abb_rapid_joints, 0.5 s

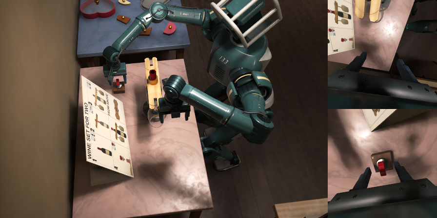R joints 105 12 -126 56 -58 74 -52, 597 -131 62, -1 0 -100, 100 -8 -1, 66. L joints 150 53 -125 102 -54 100 -55, 391 290 299, -1 -1 -100, -100 9 1, 86. Torso joints 265. Base. Camera 537 874 1291, -10 -54 -84, -98 20 -1
T_ROB_R: MoveAbsJ [105.2,12.1,-126.3,55.9,-57.8,73.5,-51.6], vmax, fine, tool0;
T_ROB_R: g_MoveTo 66.3;
T_ROB_L: MoveAbsJ [150.1,53.5,-125.4,101.5,-54.4,100.0,-54.6], vmax, fine, tool0;
T_ROB_L: g_MoveTo 86.2;
Set_torso [264.6];
Set_base [0.0,0.0,0.0];

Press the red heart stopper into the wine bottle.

T_ROB_R: MoveAbsJ [103.2,12.9,-123.6,55.9,-61.1,73.9,-50.7], vmax, fine, tool0;
T_ROB_R: g_MoveTo 40.3;
T_ROB_L: MoveAbsJ [150.0,53.6,-125.5,101.7,-54.5,99.8,-54.6], vmax, fine, tool0;
Set_torso [266.1];
